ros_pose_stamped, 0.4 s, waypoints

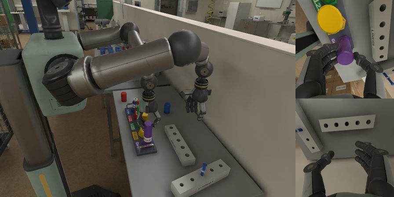R 619 -205 220, 0 0 -100, 17 98 0, 55, tips 0 -37 145, 23 35 146, 0 35 147, -23 35 147. L 399 -116 158, 1 1 -100, 85 -53 1, 40, tips 0 30 145, 23 -24 146, 0 -27 147, -23 -21 147. Base. Camera 84 -776 721, 37 79 -49, 91 -41 2
right_pose: {position: {x: 0.6185, y: -0.2047, z: 0.2201}, orientation: {x: -0.087, y: -0.996, z: -0.002, w: 0.001}}
right_gripper: {position: 0.0550}
right_thumb: {thumb_x: 0.0000, thumb_y: -0.0374, thumb_z: 0.1447}
right_index: {index_x: 0.0230, index_y: 0.0351, index_z: 0.1461}
right_middle: {middle_x: 0.0000, middle_y: 0.0353, middle_z: 0.1467}
right_ring: {ring_x: -0.0230, ring_y: 0.0350, ring_z: 0.1466}
left_pose: {position: {x: 0.3992, y: -0.1156, z: 0.1575}, orientation: {x: 0.875, y: 0.484, z: 0.006, w: 0.000}}
left_gripper: {position: 0.0400}
left_thumb: {thumb_x: 0.0000, thumb_y: 0.0303, thumb_z: 0.1451}
left_index: {index_x: 0.0230, index_y: -0.0242, index_z: 0.1463}
left_middle: {middle_x: 0.0000, middle_y: -0.0274, middle_z: 0.1470}
left_ring: {ring_x: -0.0230, ring_y: -0.0215, ring_z: 0.1466}
base: {forward: 0.0000, left: 0.0000, turn_left: 0.000}

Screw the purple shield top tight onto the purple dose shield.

right_pose: {position: {x: 0.6186, y: -0.2048, z: 0.2200}, orientation: {x: -0.087, y: -0.996, z: -0.001, w: 0.002}}
right_gripper: {position: 0.0546}
right_thumb: {thumb_x: 0.0000, thumb_y: -0.0372, thumb_z: 0.1446}
right_index: {index_x: 0.0230, index_y: 0.0357, index_z: 0.1461}
right_middle: {middle_x: 0.0000, middle_y: 0.0349, middle_z: 0.1467}
right_ring: {ring_x: -0.0230, ring_y: 0.0351, ring_z: 0.1469}
left_pose: {position: {x: 0.3996, y: -0.1157, z: 0.1571}, orientation: {x: 0.842, y: 0.539, z: 0.006, w: 0.001}}
left_gripper: {position: 0.0410}
left_thumb: {thumb_x: 0.0000, thumb_y: 0.0319, thumb_z: 0.1450}
left_index: {index_x: 0.0230, index_y: -0.0178, index_z: 0.1463}
left_middle: {middle_x: 0.0000, middle_y: -0.0279, middle_z: 0.1462}
left_ring: {ring_x: -0.0230, ring_y: -0.0205, ring_z: 0.1460}
base: {forward: -0.0001, left: -0.0001, turn_left: 0.000}
